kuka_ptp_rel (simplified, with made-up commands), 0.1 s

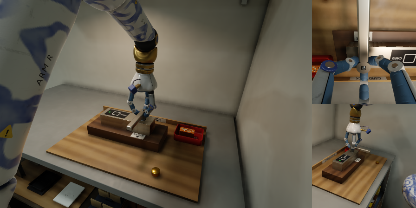R joints 10 32 5 83 -1 66 -58, 568 -51 128, -2 3 -100, 61 80 1, 20, tips 0 -19 146, 16 8 146, -15 9 146. Torso joints 454. Camera 56 -186 411, 89 15 -43, 19 -98 4

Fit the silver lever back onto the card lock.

PTP_REL {A1 0.00, A2 0.05, A3 0.00, A4 0.14, A5 -0.01, A6 -0.19, A7 0.00}
GRIP(5.4)
